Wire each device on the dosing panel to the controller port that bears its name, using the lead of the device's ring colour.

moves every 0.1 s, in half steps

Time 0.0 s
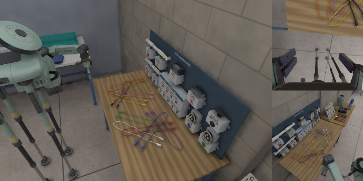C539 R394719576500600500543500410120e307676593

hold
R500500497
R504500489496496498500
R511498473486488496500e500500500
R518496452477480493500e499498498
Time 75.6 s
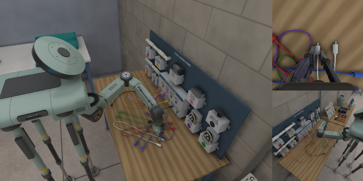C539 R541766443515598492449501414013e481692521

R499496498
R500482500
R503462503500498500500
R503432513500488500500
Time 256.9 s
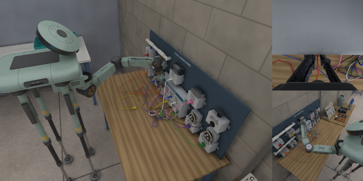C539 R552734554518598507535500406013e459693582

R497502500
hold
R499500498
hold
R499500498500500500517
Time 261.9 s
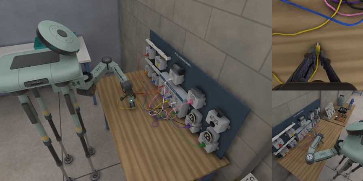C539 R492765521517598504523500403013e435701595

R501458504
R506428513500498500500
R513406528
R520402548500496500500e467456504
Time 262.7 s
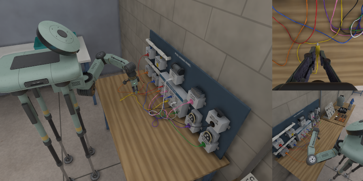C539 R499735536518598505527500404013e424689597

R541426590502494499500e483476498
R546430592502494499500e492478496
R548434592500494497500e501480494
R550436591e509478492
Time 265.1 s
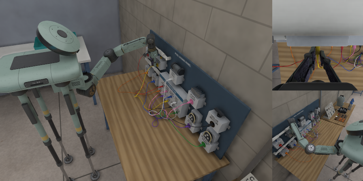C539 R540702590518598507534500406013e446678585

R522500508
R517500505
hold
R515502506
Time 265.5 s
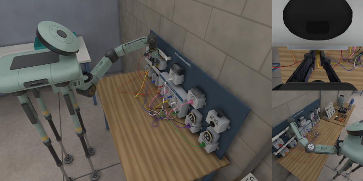C539 R541701590517598506534500406013e449677584

hold
R514502504
R507502502e485496507
R499502498
hold
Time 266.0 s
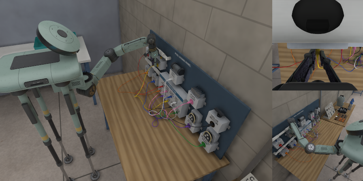C539 R541702590519598507535500406013e447677585

R499500498
hold
hold
R499500498500500500517
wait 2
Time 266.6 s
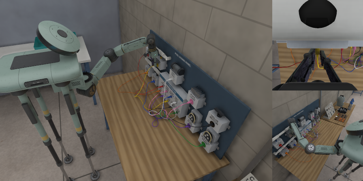C539 R541702590519598507535500406017e446677585

hold
hold
hold
R492490496
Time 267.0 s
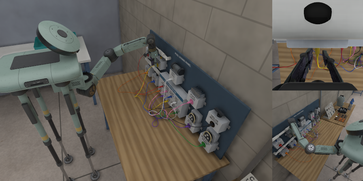C539 R541702590519598507535500406030e446677585

R474470490
R446456477500500497500
R413458462502500493500e414484531
R391472447504500489500e388494539
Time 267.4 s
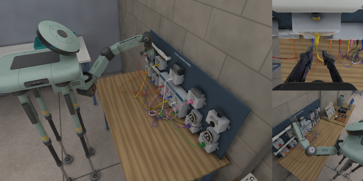C539 R530695585522597508535500406030e436674589

R384488439504500486500e381506537
R384504432504500486540e384516532
R388514431503500487540e397520522
R393522427501500489540e407526516
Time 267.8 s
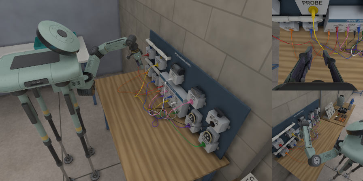C539 R507694571532594513535501406037e412676595

R398526428502500490540e418526510
R409528432502502493540e433522506
R428526442500502497540e451516503
R448522457497500500540
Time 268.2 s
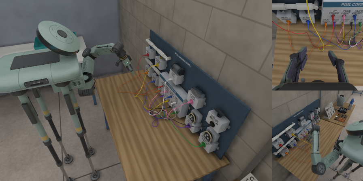C539 R488699558539591515534501406071e397681596

R466516471498500501540
R482510484498500501540
hold
hold
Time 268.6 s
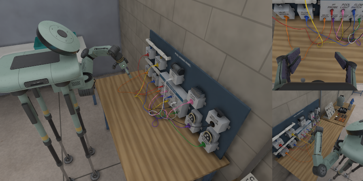C539 R483702554539591515535500406102e395682597

hold
hold
hold
hold
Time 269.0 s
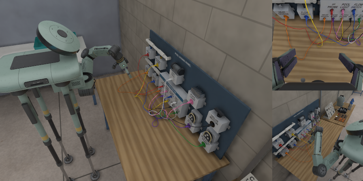C539 R483702554538591514535500406120e395682597

hold
hold
hold
hold
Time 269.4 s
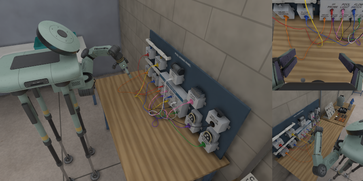C539 R483702554538591514535500406120e395682597

hold
hold
hold
hold
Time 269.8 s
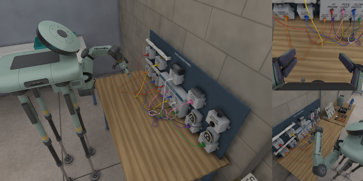C539 R483702554538591514535500406120e395682597

done
